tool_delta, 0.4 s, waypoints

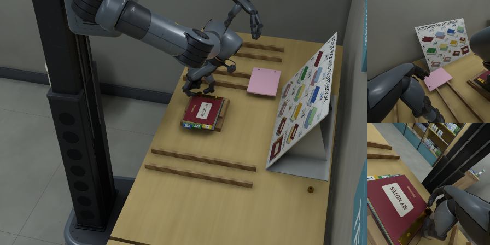R 31 1242 1517, 1 100 -1, -100 1 -7, 16, tips 17 24 108, 26 69 109, 6 43 74, -13 41 66. L 186 1129 1736, -25 88 -41, -90 -5 43, 96, tips 17 12 122, 29 -105 124, 6 -107 125, -18 -107 121. Base. Camera 1288, -1 67 74, 100 2 0

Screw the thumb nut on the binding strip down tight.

R500501501500500500489t500509500i500494500m500500501r500500501 L500500500500500500500t500501500i500500500m500499500r500501500 B500500500
